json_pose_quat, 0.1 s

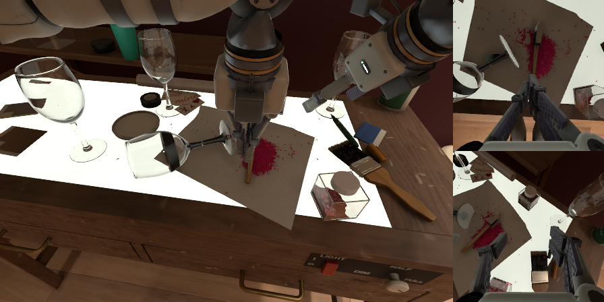R 524 -111 130, 56 24 -79, 57 -81 15, 78. L 428 27 79, 14 2 -99, 6 -100 -1, 0. Camera 150 13 333, 71 11 -69, 16 -99 0
{"right": {"position": [0.524, -0.111, 0.130], "rotation": [0.025, -0.895, -0.310, -0.321], "gripper": 0.078}, "left": {"position": [0.428, 0.027, 0.079], "rotation": [0.007, -0.997, -0.028, -0.073], "gripper": 0.000}}

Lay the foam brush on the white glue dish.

{"left": {"position": [0.435, 0.019, 0.058], "rotation": [0.001, -1.000, 0.009, -0.021], "gripper": 0.025}}
